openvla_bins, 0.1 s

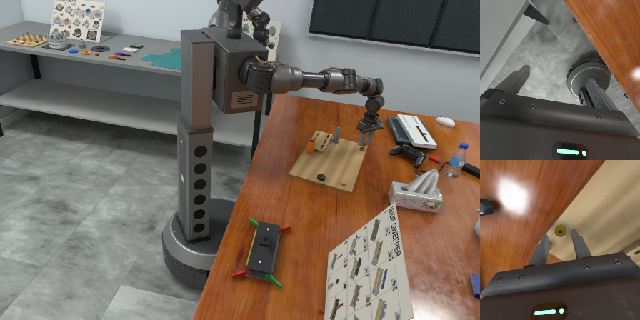R 612 -86 1968, -7 85 53, -88 20 -44, 42. L 103 -529 2353, -7 85 53, 36 51 -78, 110. Base. Camera 975, 7 -85 -53

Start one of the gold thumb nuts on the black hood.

127 131 130 128 128 128 98 128 128 128 128 128 128 255 128 128 128
